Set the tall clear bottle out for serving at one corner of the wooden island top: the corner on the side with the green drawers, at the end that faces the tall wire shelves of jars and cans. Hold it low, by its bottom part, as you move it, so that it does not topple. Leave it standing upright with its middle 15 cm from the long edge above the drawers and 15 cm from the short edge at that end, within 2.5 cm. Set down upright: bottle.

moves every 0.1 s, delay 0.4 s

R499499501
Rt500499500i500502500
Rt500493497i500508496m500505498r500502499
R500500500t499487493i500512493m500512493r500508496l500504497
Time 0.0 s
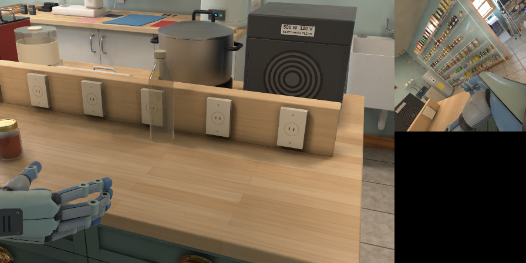C524 R466570364531509595594510468081t513490603i518589604m503590605r489590602l476588586e343562391

Rt500483489i500518488m500514491r500512493l499510493
Rt499486489i500516487m500513490r500517488l498515486
Ri500511490m500510491l498513488
Ri500505494m500506495
Ri500502498r500503497
Rt501500499l499503496
Re495501493
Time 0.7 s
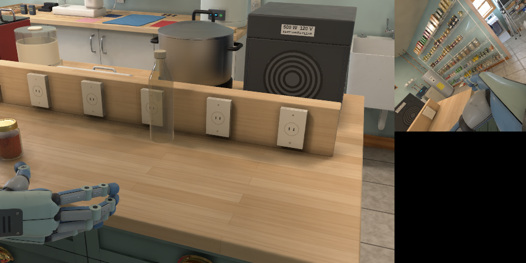C524 R466570364531509595594510468081t512472593i518606595m503604596r489603595l476596580e344562391

R499499501e487503482
Re483505475
Re483506473
Rl500501499e484506472
Re485507471
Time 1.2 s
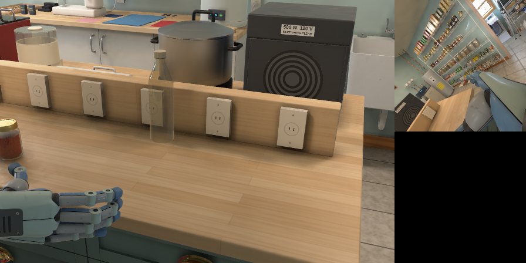C524 R466570364531509595594510468081t512469589i518610590m503610591r489611588l474604571e343562390

Re486508470
Re487508470
Re488509469
Re489509469
Re490510468
